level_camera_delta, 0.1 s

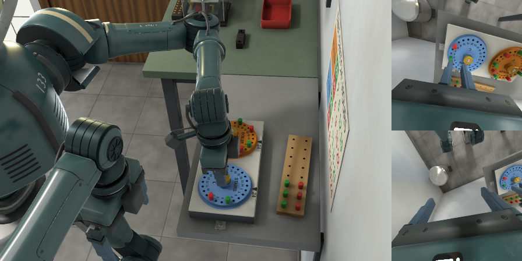R -177 638 403, 0 100 0, 36 0 93, 110. L -15 770 601, 6 100 -1, 18 0 98, 20. Base. Camera 885, -7 72 69, 100 9 0

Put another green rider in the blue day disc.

R500500500 L550499513500500500500 B500500500
